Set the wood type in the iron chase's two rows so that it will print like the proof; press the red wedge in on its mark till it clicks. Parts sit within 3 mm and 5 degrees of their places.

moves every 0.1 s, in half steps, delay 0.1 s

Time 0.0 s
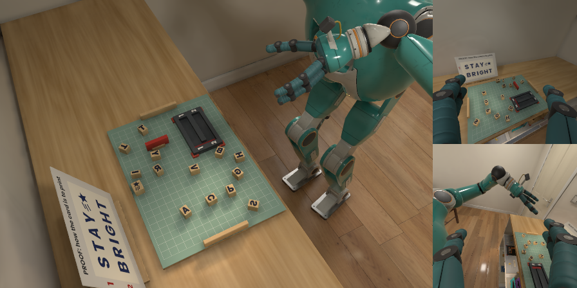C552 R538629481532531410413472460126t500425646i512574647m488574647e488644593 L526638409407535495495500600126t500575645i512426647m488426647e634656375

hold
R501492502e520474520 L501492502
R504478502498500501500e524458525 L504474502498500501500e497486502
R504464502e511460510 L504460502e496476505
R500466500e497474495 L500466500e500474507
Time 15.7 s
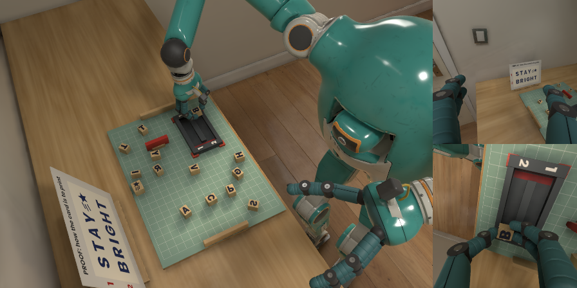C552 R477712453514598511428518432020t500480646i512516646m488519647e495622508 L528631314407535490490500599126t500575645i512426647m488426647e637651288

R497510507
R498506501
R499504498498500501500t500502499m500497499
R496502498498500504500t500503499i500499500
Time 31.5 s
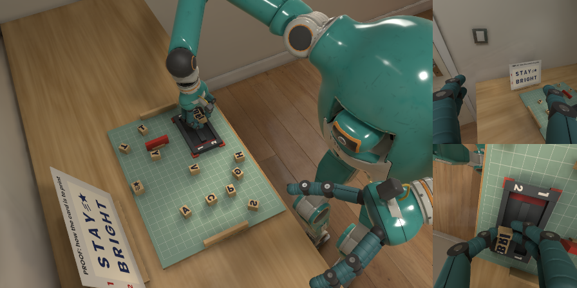C552 R481712444514598512428519433021t500480646i512518647m488518647e490632507 L528631314407535490490500599126t500575645i512426647m488426647e637651288

R498510504t500504499
R497506499t500502500i500500499
R496504498m500495499
R496502498497498502500i500501501m500496499
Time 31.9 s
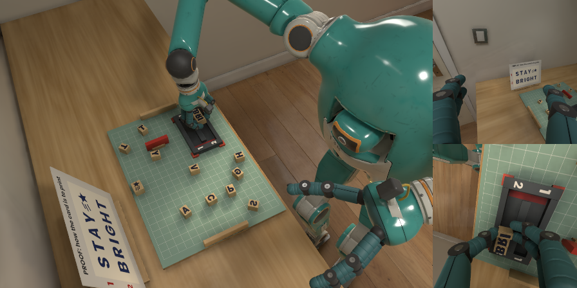C552 R480714445514598512428518433020t500480646i512517645m488518648e489632507 L528631314407535490490500599126t500575645i512426647m488426647e637651288

R500502500494498509500t500502499i500501501
R502502503492500517500
R503504505491500520500i500501500m500497499
R503506505493500514500
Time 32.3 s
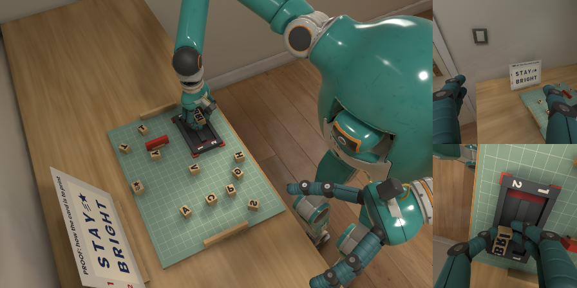C552 R480715445504600506428507431021t500480646i512518646m488518648e493625508 L528631314407535490490500599126t500575645i512426647m488426647e637651288

R502506506494500509500
R501504504496500505500
R499504503
hold
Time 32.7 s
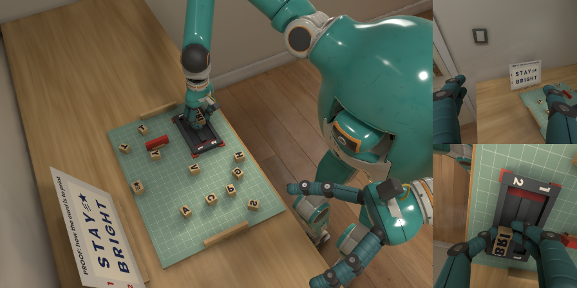C552 R480716446499600503427502431021t500480646i512519646m488518647e496621508 L528631314407535490490500599126t500575645i512426647m488426647e637651288

hold
R500504500i500499500
Rt500501500i500499500m500499500
R501502502t500499500i500501500m500501500
R501498502t500498500i500503500m500503500
R500490500t500496500i500505500m500504500
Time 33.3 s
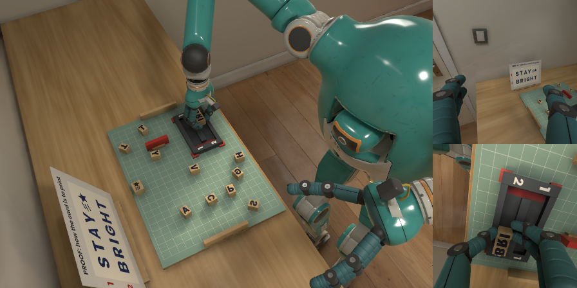C552 R480716446499600503427502431023t500479646i512519646m488519647e496620508 L528631314407535490490500599126t500575645i512426647m488426647e637651288

R500480500t500495500i500505500m500505500
R500472500t500494500i500506500m500508500
R501470497500502500500i500505500m500506499
R506476487501512502500
